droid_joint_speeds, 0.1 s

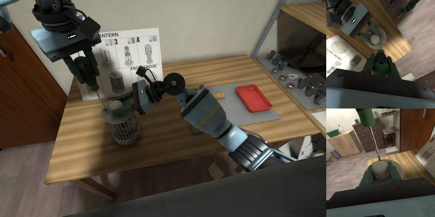R joints 60 11 -37 89 -94 63 -52, 511 75 946, 1 95 -30, 100 -2 -1, 40. L joints 128 27 -88 90 -77 98 -81, 512 112 1089, 0 0 -100, -56 83 0, 32. Torso joints 435. Base. Head -12 52. Camera 172 -16 1338, 60 -13 -79, -21 -98 0

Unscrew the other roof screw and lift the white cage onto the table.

[0.01, 0.00, 0.00, 0.00, 0.00, 0.00, 0.00, 0.99, 0.07, 0.04, -0.08, 0.05, 0.04, -0.10, 2.06, 1.00, -0.002, 0.000, 0.000, 0.00, 0.00, 0.00]
